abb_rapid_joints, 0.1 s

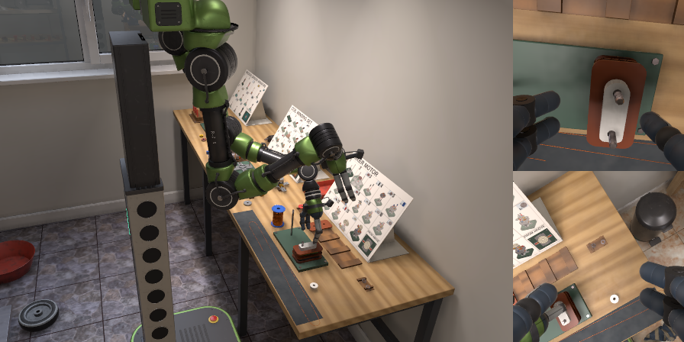R joints 31 -1 131 48 -104 99, 475 -335 406, 40 -12 -91, -41 -91 -6, 66, tips 0 -42 145, 12 41 147, -12 41 146. L joints -39 21 57 34 -57 116, 469 -143 114, 0 3 -100, 1 -100 -3, 64, tips 0 42 146, 12 -39 147, -12 -39 147. Torso joints 819. Base. Camera -198 -1322 1074, 31 83 -47, 94 -34 3
T_ROB_R: MoveAbsJ [31.1,-0.5,130.9,48.2,-104.1,98.5], vmax, fine, tool0;
T_ROB_R: g_MoveTo 65.9;
T_ROB_R: Set_thumb [0.0,-42.3,145.1];
T_ROB_R: Set_index [11.5,40.9,146.6];
T_ROB_R: Set_middle [-11.5,40.6,146.3];
T_ROB_L: MoveAbsJ [-38.7,20.9,57.2,34.4,-57.0,115.8], vmax, fine, tool0;
T_ROB_L: g_MoveTo 64.0;
T_ROB_L: Set_thumb [0.0,42.5,145.8];
T_ROB_L: Set_index [11.5,-38.8,146.8];
T_ROB_L: Set_middle [-11.5,-38.5,146.8];
Set_torso [819.1];
Set_base [0.0,0.0,0.0];

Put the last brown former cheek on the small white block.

T_ROB_R: MoveAbsJ [31.0,-0.5,130.8,48.1,-104.1,98.5], vmax, fine, tool0;
T_ROB_R: Set_thumb [0.0,-42.5,145.1];
T_ROB_R: Set_index [11.5,41.9,146.6];
T_ROB_R: Set_middle [-11.5,40.2,146.3];
T_ROB_L: MoveAbsJ [-30.7,20.5,62.5,36.4,-65.9,111.7], vmax, fine, tool0;
T_ROB_L: g_MoveTo 72.5;
T_ROB_L: Set_thumb [0.0,45.7,145.7];
T_ROB_L: Set_index [11.5,-44.1,146.5];
T_ROB_L: Set_middle [-11.5,-43.9,146.6];
